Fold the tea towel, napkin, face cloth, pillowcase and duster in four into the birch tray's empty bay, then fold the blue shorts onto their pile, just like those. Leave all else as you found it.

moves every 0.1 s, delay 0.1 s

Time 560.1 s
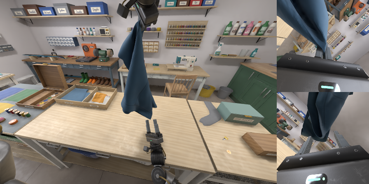C535 R521627345484436575548429449072e573649251 L505505371494556583458423549004e456477284

R498489512500500500497
R498493508
hold
hold
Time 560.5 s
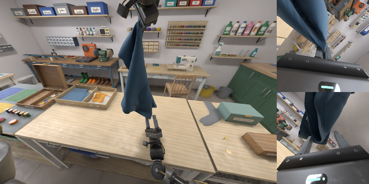C535 R520623350485436575548429449070e573647256 L505505371494556583458423549004e456477284

R500499499
hold
hold
hold
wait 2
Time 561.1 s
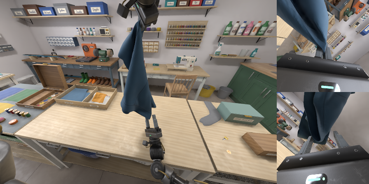C535 R520623350484436575548429449069e573647256 L505505371494556583458423549004e456477284

hold
R500500499500500500487
hold
hold
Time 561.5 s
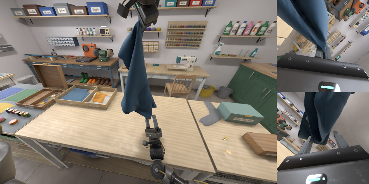C535 R520623350484436575548429449069e573647256 L505505371494556583458423549004e456477284

hold
R500500500500500500486
hold
hold
